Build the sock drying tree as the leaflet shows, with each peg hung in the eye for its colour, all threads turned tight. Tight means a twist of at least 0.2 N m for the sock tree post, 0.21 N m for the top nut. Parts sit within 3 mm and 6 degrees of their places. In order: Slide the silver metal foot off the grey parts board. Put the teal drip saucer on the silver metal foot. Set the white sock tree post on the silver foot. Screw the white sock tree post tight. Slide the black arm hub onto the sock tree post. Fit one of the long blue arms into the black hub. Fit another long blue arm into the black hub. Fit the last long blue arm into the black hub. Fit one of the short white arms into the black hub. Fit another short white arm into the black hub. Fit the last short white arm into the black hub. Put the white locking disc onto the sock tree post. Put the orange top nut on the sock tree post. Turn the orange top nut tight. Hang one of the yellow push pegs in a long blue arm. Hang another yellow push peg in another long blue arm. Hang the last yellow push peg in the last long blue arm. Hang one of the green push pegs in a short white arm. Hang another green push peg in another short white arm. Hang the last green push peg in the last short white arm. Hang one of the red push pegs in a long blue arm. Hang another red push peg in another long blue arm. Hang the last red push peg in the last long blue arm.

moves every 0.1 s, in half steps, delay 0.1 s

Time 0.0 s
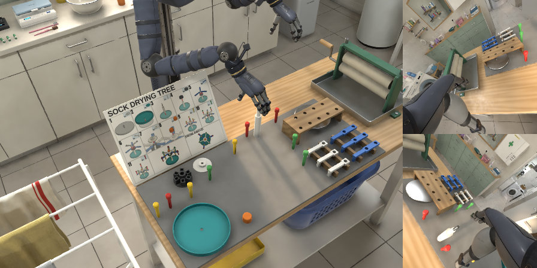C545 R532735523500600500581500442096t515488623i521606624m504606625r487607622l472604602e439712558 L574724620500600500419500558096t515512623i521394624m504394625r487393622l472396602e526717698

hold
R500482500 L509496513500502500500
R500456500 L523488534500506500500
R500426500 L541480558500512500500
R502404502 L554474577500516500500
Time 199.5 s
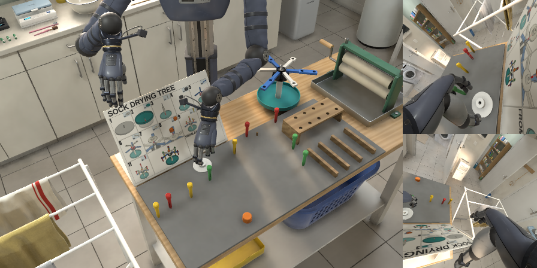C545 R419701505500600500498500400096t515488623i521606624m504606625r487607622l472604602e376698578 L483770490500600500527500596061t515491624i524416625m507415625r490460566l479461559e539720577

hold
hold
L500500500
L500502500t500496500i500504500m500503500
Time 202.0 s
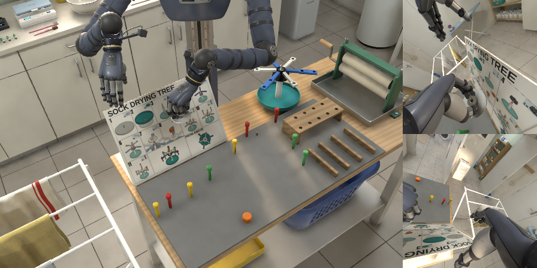C545 R419701505500600500498500400096t515488623i521606624m504606625r487607622l472604602e376698578 L464726510501600499591500541020t515471624i524436625m507436625r490459557l479459552e545707562

L496504504502506500500t501486496i499508498m499507498
Lt500489497i499507498m499506498r499499499
Lr500498499
hold
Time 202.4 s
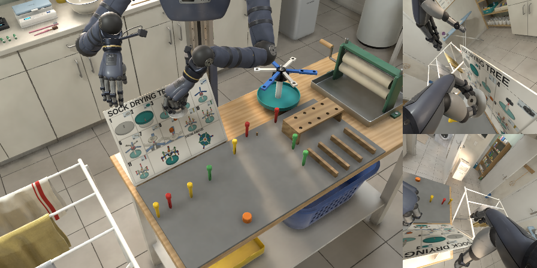C545 R419701505500600500498500400096t515488623i521606624m504606625r487607622l472604602e376698578 L463726511501600500593499536020t515471624i524436625m506436625r490458556l478458551e545706562

R500498500 Lt501488497
R500482500
R500462500
R500452500
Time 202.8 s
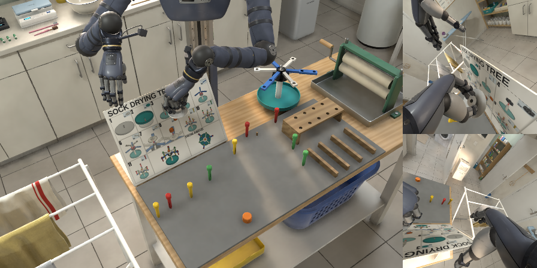C545 R419698505500600500498500400096t515488623i521606624m504606625r487607622l472604602e376697576 L463726511501600500593499536020t515471624i524436625m506436625r490457556l478458551e545706562

R500456500
R500472500
hold
hold
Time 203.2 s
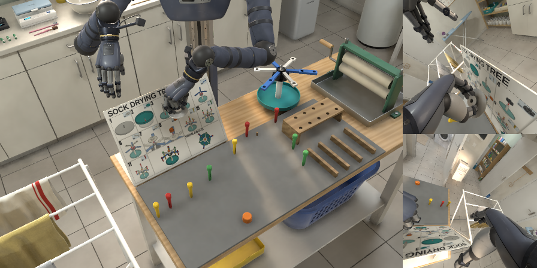C545 R419691505500600500498500400096t515488623i521606624m504606625r487607622l472604602e377694573 L463726511500600500593499536020t515471624i524436625m506436625r490457556l478458551e545706562

hold
B500500502
B500500507
B500500516
